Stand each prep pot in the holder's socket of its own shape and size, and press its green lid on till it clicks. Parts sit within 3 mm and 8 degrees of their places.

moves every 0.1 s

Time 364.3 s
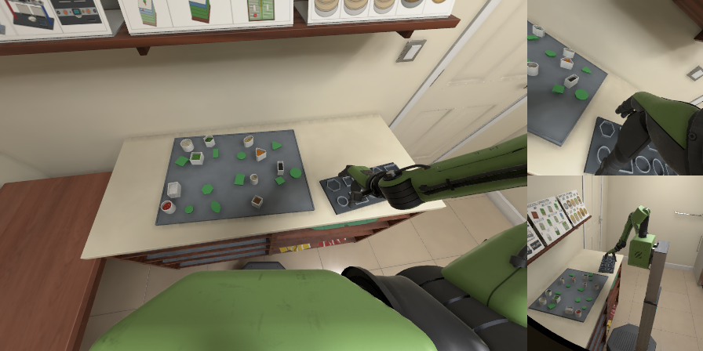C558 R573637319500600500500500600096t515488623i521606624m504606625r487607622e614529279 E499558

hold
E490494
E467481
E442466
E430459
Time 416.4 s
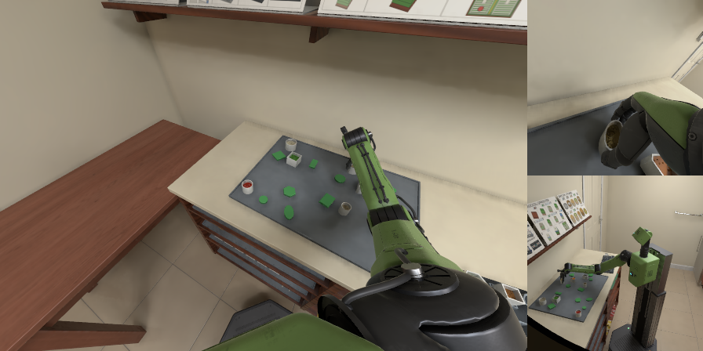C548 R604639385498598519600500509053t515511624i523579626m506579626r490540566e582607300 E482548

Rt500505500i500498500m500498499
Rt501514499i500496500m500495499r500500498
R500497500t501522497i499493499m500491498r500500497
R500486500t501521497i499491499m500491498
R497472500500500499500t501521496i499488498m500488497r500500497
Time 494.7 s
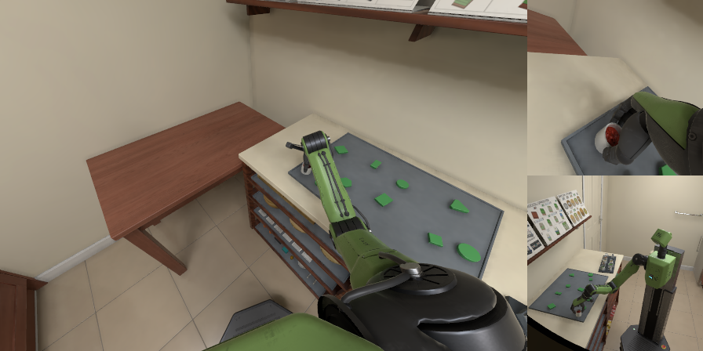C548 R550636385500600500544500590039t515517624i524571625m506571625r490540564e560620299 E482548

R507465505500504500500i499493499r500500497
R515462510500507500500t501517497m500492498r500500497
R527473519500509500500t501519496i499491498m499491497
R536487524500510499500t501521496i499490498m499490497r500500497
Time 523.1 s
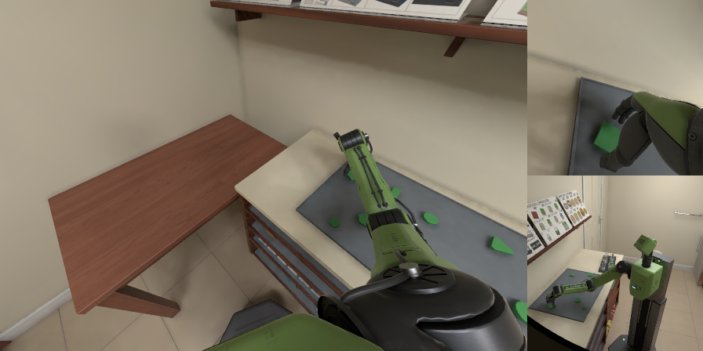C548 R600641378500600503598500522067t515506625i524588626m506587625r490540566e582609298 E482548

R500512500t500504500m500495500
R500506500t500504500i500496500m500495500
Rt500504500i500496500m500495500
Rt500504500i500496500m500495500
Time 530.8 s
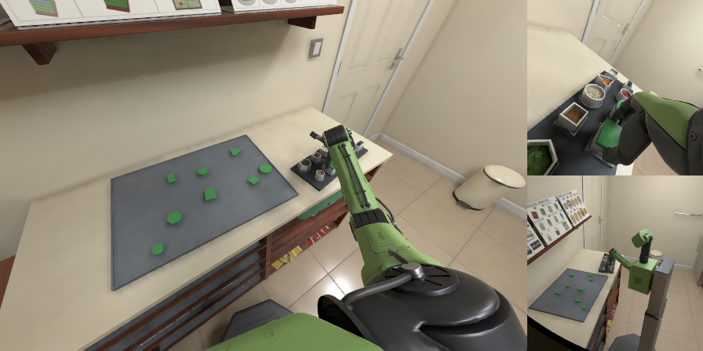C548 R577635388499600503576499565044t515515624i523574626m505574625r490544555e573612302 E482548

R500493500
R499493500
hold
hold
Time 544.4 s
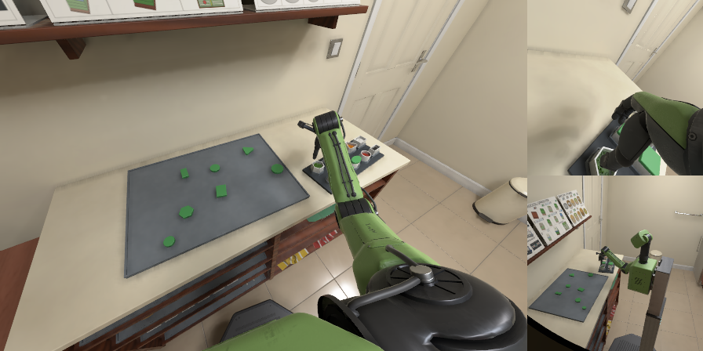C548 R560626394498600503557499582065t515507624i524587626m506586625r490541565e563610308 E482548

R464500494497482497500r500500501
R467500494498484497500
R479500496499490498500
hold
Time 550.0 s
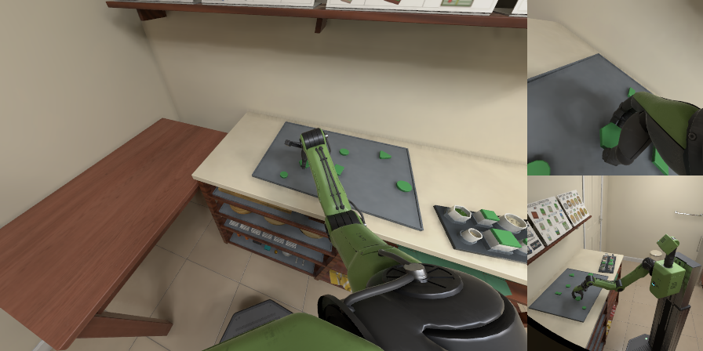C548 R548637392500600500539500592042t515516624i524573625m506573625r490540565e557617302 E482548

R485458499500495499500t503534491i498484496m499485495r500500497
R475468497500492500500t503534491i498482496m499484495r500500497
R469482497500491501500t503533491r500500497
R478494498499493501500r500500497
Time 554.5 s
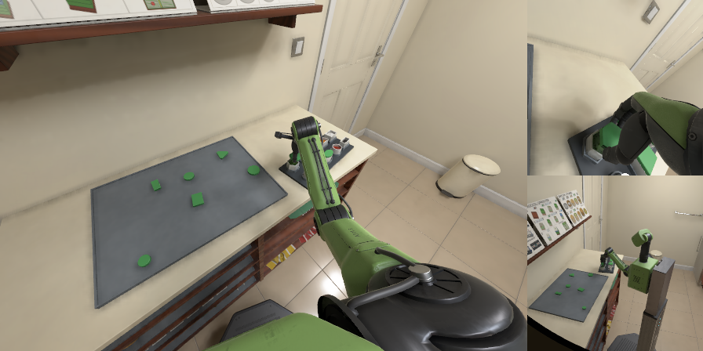C548 R536628391500600500526500597041t515517624i523572625m506572625r490542556e549616306 E482548

R496511500501498500500
R498511500
R499511500
R499511500
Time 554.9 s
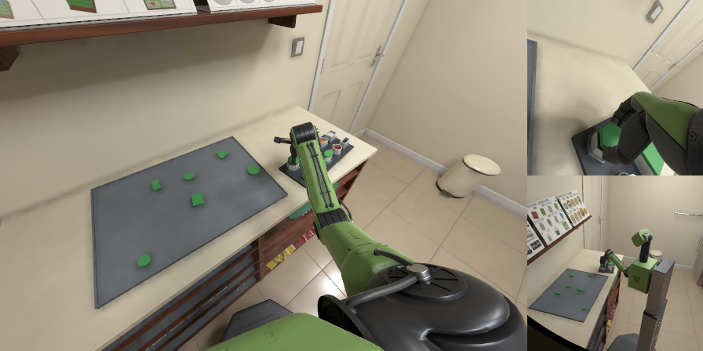C548 R535632391500600501524499597041t515517624i523572625m506572625r490542556e549617304 E482548

R499511500
R499512500500500500500
R500514500
R500514499
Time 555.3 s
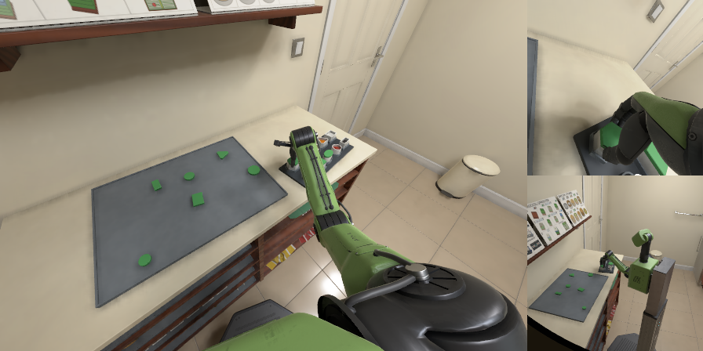C548 R535635393499600502524498597041t515516624i523572625m506572624r490542556e549619304 E482548

R500511500
R500503500
R501494500
R500493500
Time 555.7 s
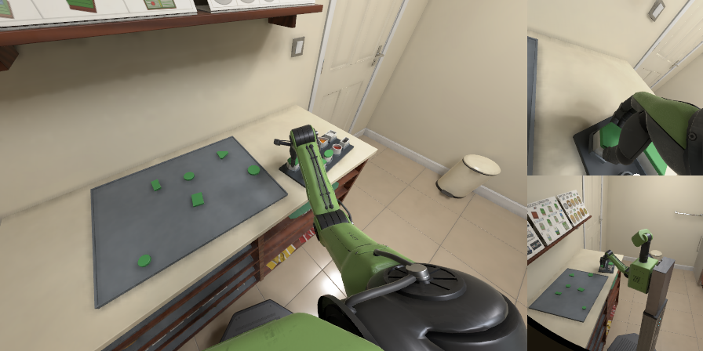C548 R535635391499600500524500597041t515517624i523572625m506572625r490542556e549618304 E482548

hold
hold
R500498500
hold
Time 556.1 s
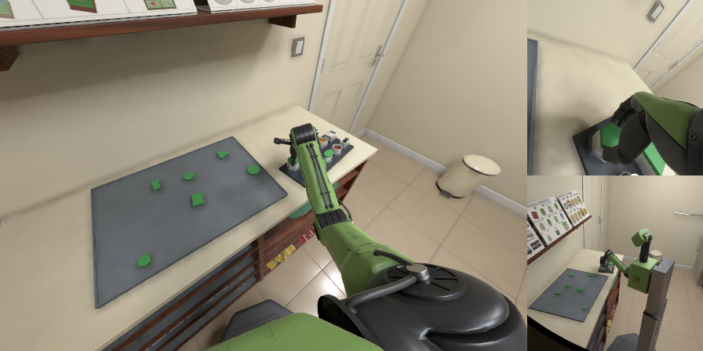C548 R535633391499600500524500597041t515517624i523572625m506572625r490542556e549618304 E482548

R500499500
R500501499t501518497i499491498m500492498
R500505499t499500500i500499500m500499500
R500506500t500499500i500502500m500501500
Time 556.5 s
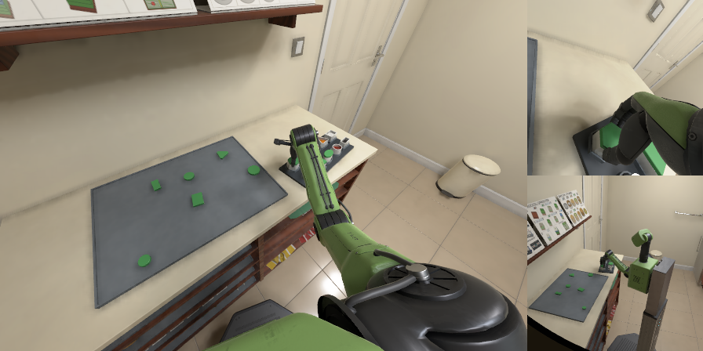C548 R535634391499600501524500597043t515514625i523573626m506573625r490542556e549618304 E482548

Rt500498500i500503500m500503500
R499494500t500497500i500504500m500504500
R498482500t500494500i500508500m500508500r500499502
R490476499500497500500t500488500i500515500m500515500r500499505
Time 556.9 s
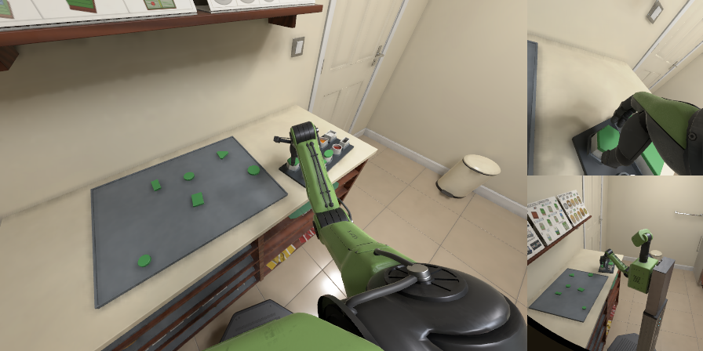C548 R534630391499600501524500597055t515510625i523580626m506580625r490542557e549617305 E482548

R477481497499490498500i500514500m500513500r500499506
R467490495499485498500t500494500m500509500r500499506
R463497495499483497500r500499505
R462501495500483498500
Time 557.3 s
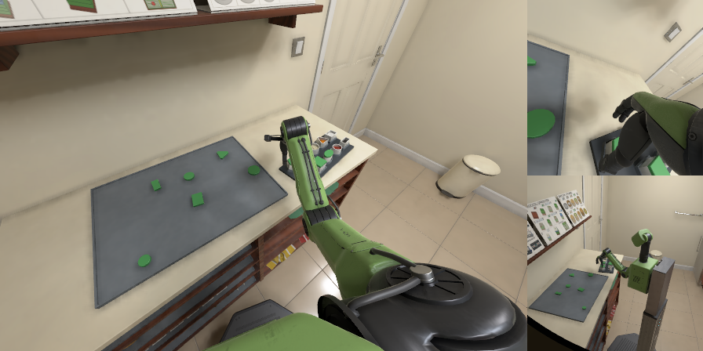C548 R522627390503600500503500600075t515502625i523591626m506591625r490540565e542616306 E482548

R462501496500483498500t500501500r500500502
R461502495500483498500
R461502495500482498500
R461503494501482498500
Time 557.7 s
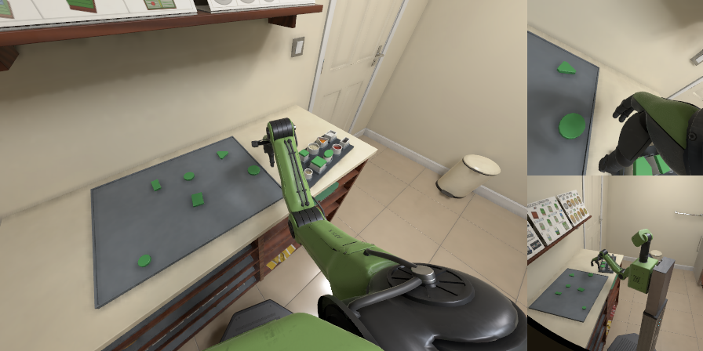C548 R506627388506600501479500598074t515502625i523591626m506591625r490540566e531617305 E482548

R461502495501483498500
R463507495501483498500
R466516495501484497500
R475525496502486497500
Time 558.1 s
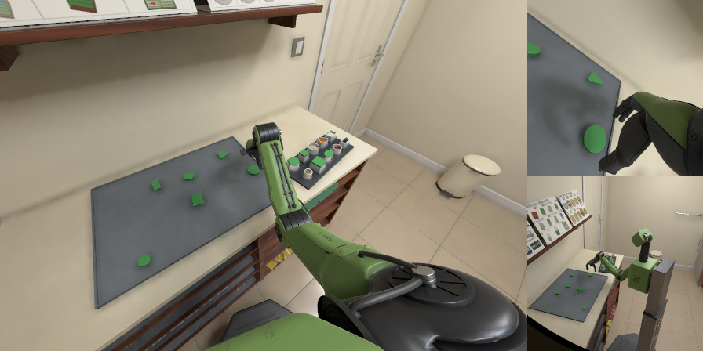C548 R492632386509599504456500590074t515502625i523591626m506591625r490540566e522617303 E482548

R487530497502490497500
R496525499501495498500
R500512500
R500503500
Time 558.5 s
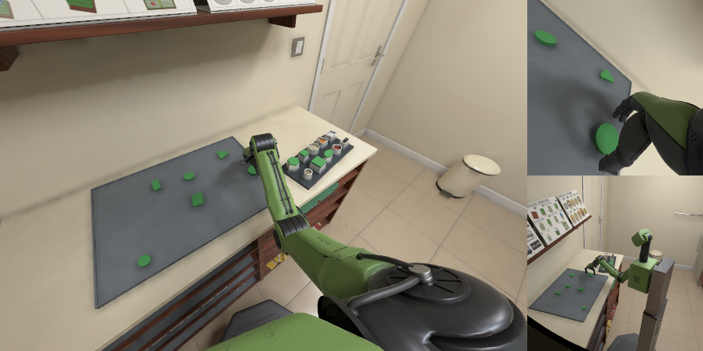C548 R490640386512599506451500587074t515502625i523591626m506591625r490540566e521619300 E482548

hold
hold
R500507499501500500500t500504500i500496500m500495500
R500514499
R500513499t500504500i500496500m500495500
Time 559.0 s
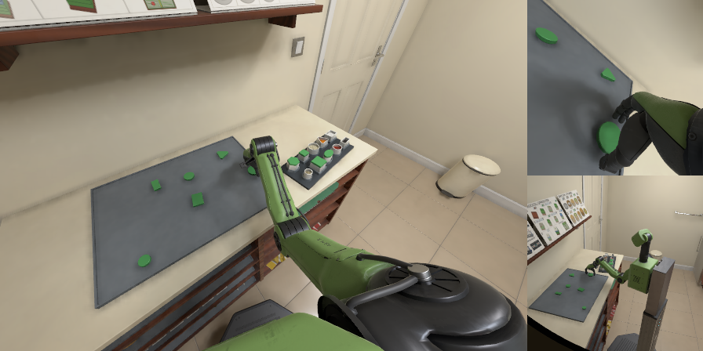C548 R491643386512599507451500587068t515505625i523588626m506588625r490540566e521620299 E482548

R500505500t500504500i500496500m500495500
R500502500t500504500i500496500m500495500
Rt500504500i500496500m500495500
Rt500504500i500496500m500495500
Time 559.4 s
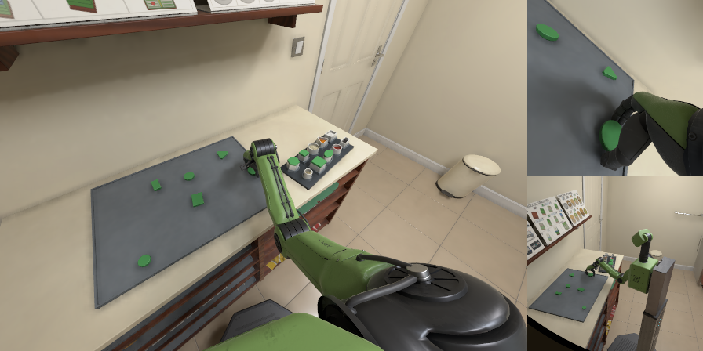C548 R491644386512599507451500587059t515509625i523584626m506582625r490540566e521621298 E482548

Rt500504500i500496500m500495500
Rt500504500i500495500m500495500
Rt500499500i500495500m500499500
Ri500495500
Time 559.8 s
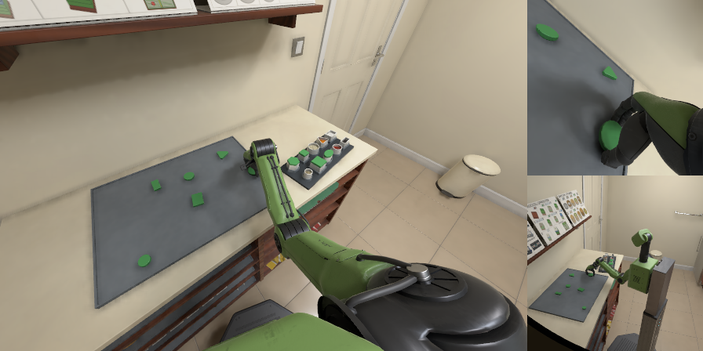C548 R491644386511599507451499587053t515511625i523579626m506578626r490540566e522621298 E482548

R500498500i500495500m500501500
R500487500t500506499i500497499m500497499
R501473501t501520498i499493499m500491498r500500498
R508461504500503500500t503532494i499487497m500486496r500500497
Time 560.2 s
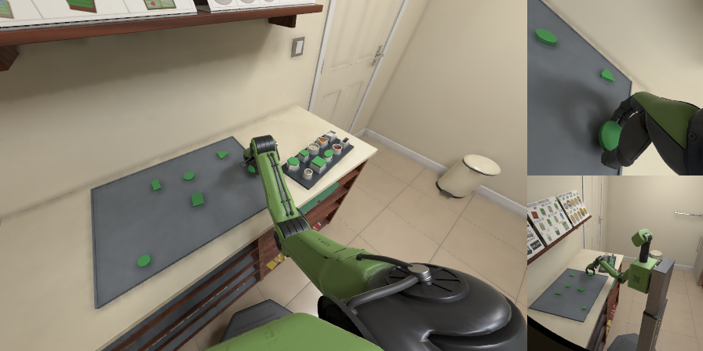C548 R491639386512599507451500587050t515512624i524577625m506577625r490540565e521620300 E482548

R517458508500507500500t503534493i499484497m500484496
R530468514500511500500t503534492i498481496m500482495r500500497
R541482519500514499500r500500497
R548494522500515499500m499483495
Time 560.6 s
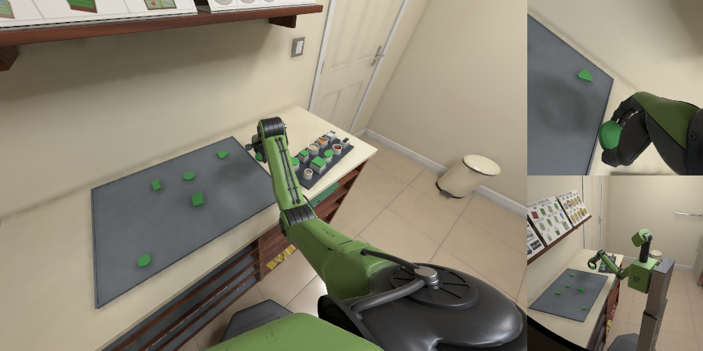C548 R502626391513599505463500593048t515513624i524576625m507576625r490540561e527614307 E482548

R550498523500516499500r500500497
R549500523500515499500
R550500523500515499500
R551499523501514499500r500501498
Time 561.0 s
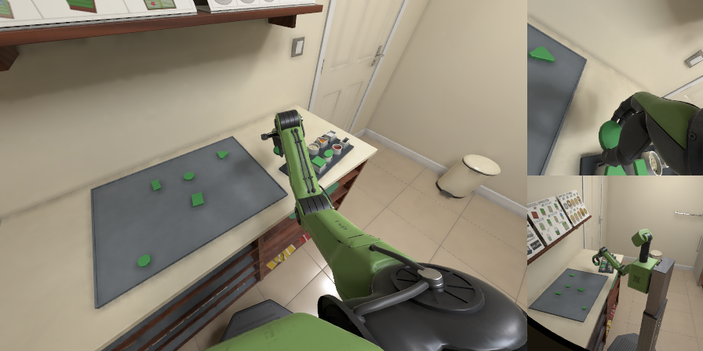C548 R522626400515599502484500599048t515513625i523576625m506576625r490540558e537610312 E482548

R551500523501514499500
R550499522500513499500
R550500522500513500500r500501499
R550499522501512500500
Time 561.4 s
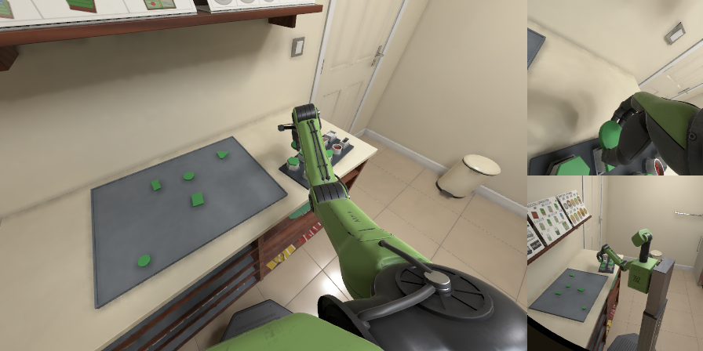C548 R542626409516599499504500600048t515513625i523576625m506576625r490542557e546602318 E482548

R550500522501511500500
R545499520501510501500
R537499516500508501500
R522499509
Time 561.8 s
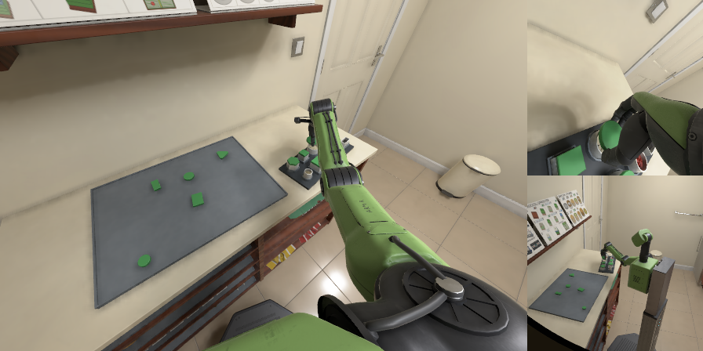C548 R560626417514599497518501598048t515513625i523576625m506576625r490542556e552592323 E482548

hold
hold
hold
R500510500501501500500
